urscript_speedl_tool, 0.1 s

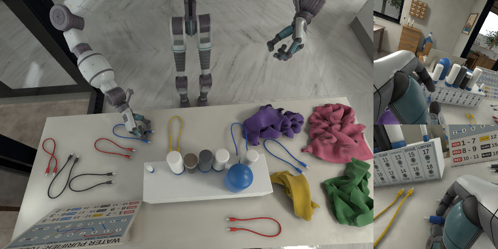R -254 968 427, 70 70 -13, -7 -12 -99, 9, tips 25 38 133, 26 81 136, 8 55 93. L 314 613 600, -77 56 -29, -23 18 96, 12, tips 24 -36 133, 26 -81 135, 9 -55 93. Base. Camera 970, -5 90 43, 100 5 0

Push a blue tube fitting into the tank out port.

speedl(in_tool([-0.011, -0.006, 0.010, 0.25, 0.03, 0.22]), a=5) # right
rq_move(226) # right
set_thumb([0.000, 0.000, 0.000]) # right
set_index([0.000, 0.000, 0.000]) # right
set_middle([0.000, 0.000, 0.000]) # right
speedl(in_tool([0.000, 0.000, 0.000, 0.00, 0.00, 0.00]), a=5) # left
rq_move(230) # left
set_thumb([0.000, 0.000, 0.000]) # left
set_index([0.000, 0.000, 0.000]) # left
set_middle([0.000, 0.000, 0.000]) # left
set_base([0.000, 0.000, 0.00])
